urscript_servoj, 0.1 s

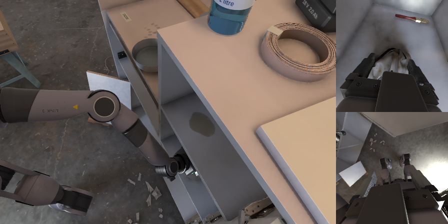R joints 116 8 -80 91 -63 102 -92, 341 6 1018, 0 0 -100, 0 -100 0, 94. L joints 72 34 -120 55 -153 51 -62, 621 471 624, 58 59 -57, 71 -71 -1, 94. Torso joints 240. Camera 536 178 1400, -13 49 -86, 95 31 4
servoj([2.0301, 0.1376, -1.3881, 1.5845, -1.1011, 1.7880, -1.5999]) # right
rq_move(0) # right
servoj([1.2546, 0.6020, -2.1010, 0.9582, -2.6781, 0.8845, -1.0836]) # left
rq_move(0) # left
set_torso([0.240])

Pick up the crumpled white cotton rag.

servoj([1.2390, 0.5882, -2.1002, 0.9352, -2.6821, 0.8762, -1.0758]) # left
